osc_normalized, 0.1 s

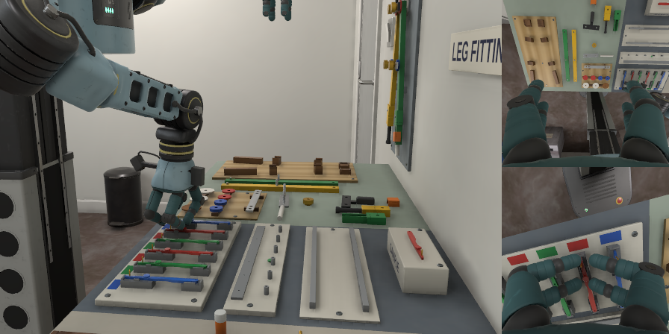R 269 -164 13, -8 2 -100, 24 97 0, 8, tips 19 -12 109, 19 12 109, -19 12 109, -19 -12 109. L 434 125 409, 0 0 -100, 0 -100 0, 112, tips 19 66 131, 19 -66 131, -19 -66 131, -19 66 131. Base. Camera 515 -957 316, -13 97 -23, 99 13 -1

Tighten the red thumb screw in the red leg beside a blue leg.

[0.008, -0.027, -0.003, -0.005, 0.004, 0.352, 0.85, 0.000, 0.000, 0.000, 0.000, 0.000, 0.000, 0.000, 0.000, 0.000, 0.000, 0.000, 0.000, 0.000, 0.000, 0.000, 0.000, 0.000, 0.000, -1.00, 0.000, 0.000, 0.000, 0.000, 0.000, 0.000, 0.000, 0.000, 0.000, 0.000, 0.000, 0.000, 0.000, 0.000, 0.000]
